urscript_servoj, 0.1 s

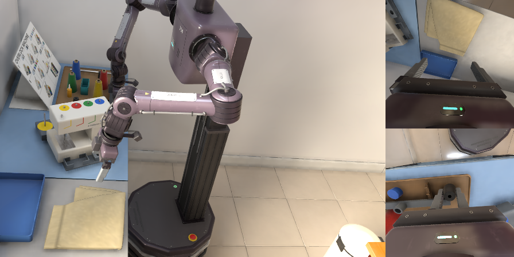R joints 62 63 -121 102 -35 -22 130, 292 -319 30, 0 0 -100, 17 99 0, 30. L joints 118 80 -125 103 -67 3 113, 479 408 319, 24 -10 -97, 1 99 -10, 110. Torso joints 871. Base. Camera 627 1388 1282, -33 -72 -61, -94 28 18
servoj([1.0809, 1.1039, -2.1155, 1.7730, -0.6191, -0.3816, 2.2763]) # right
rq_move(185) # right
servoj([2.0571, 1.3987, -2.1757, 1.8005, -1.1645, 0.0548, 1.9654]) # left
rq_move(0) # left
set_torso([0.871])
set_base([0.000, 0.000, 0.0000])

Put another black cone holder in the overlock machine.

servoj([1.1252, 1.1492, -2.0896, 1.8453, -0.6891, -0.3972, 2.2936]) # right
rq_move(255) # right
set_base([0.000, 0.000, 0.0001])
